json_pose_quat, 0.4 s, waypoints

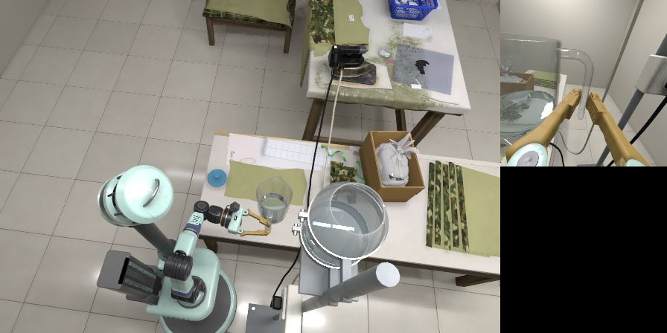R 309 207 453, 99 -12 -5, -12 -99 -6, 10. Camera 284 -98 1486, -5 45 -89, 99 13 1
{"arm": {"position": [0.309, 0.207, 0.453], "rotation": [0.020, 0.722, -0.066, 0.689], "gripper": 0.010}}

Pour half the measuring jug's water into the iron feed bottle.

{"arm": {"position": [0.332, 0.218, 0.519], "rotation": [0.013, 0.716, -0.064, 0.695], "gripper": 0.000}}
